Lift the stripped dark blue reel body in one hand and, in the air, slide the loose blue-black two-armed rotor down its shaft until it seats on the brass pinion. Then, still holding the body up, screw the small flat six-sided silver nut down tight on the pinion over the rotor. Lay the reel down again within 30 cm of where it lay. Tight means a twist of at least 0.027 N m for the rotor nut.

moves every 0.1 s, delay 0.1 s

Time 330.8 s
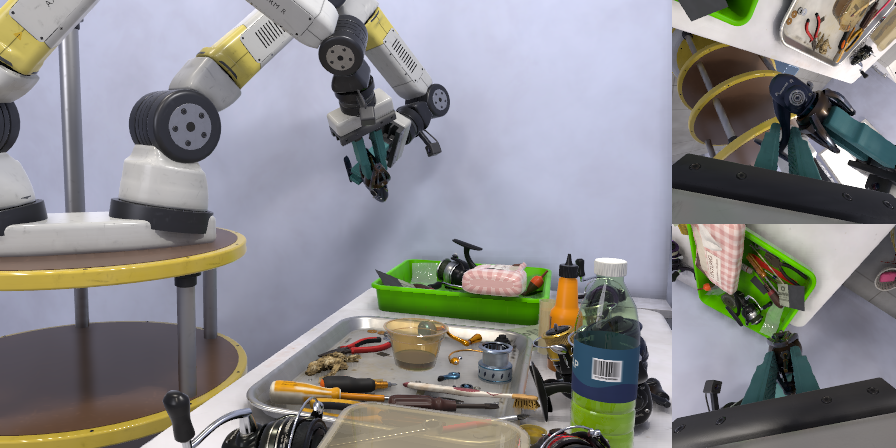C506 R520503540525576560414545478021e428413474 L512508551440557444508435424014e491417553

R491477482497492494500
R493482487494480485500
R496491494490468475500
R498497498488464471500
R498499500488463471500
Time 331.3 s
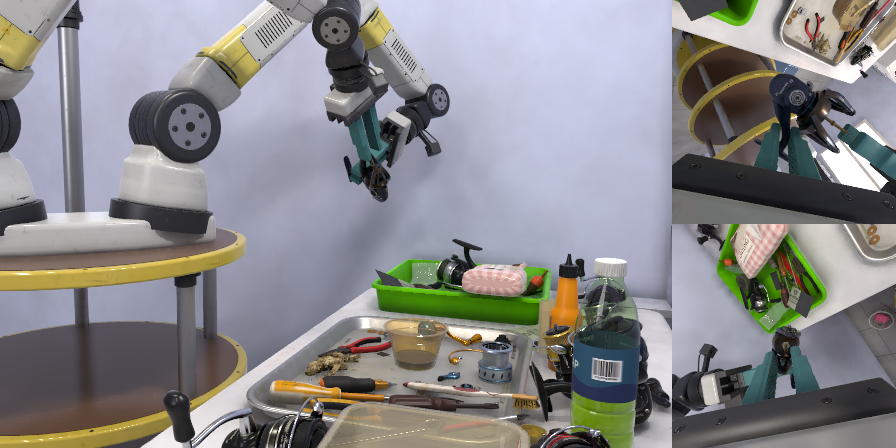C506 R518496535525576560458564436021e424411467 L512508551440558444509435424014e491418553

R499499501489462470500
R499499501489462470500
R498500500488463470500
R498499501488463470500
R498499501489463471500
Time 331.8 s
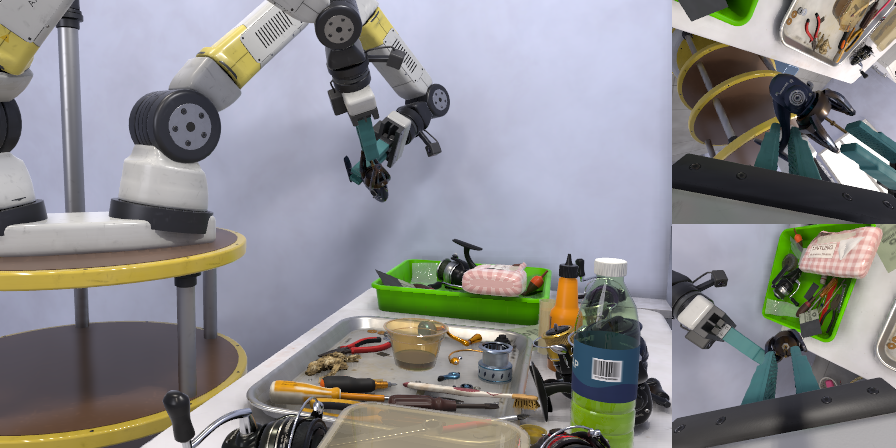C506 R518496535524576560546545424021e426415458 L512508551440558444508435424014e491418553

R499499500489463471500
R499499500488463470500
R499500501488463470500
R498500501489463471500
R498499500489463471500
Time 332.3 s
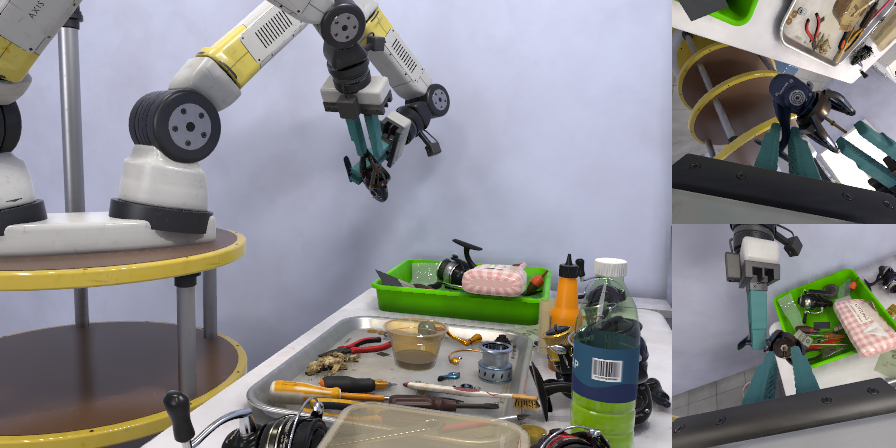C506 R518497535524576561594496467021e429421449 L512508551440558444509435424014e491418553

R499499500488463470500
R499501502489465472500
R501509508493476481500
R504517514496488490500
R504518516498495496500
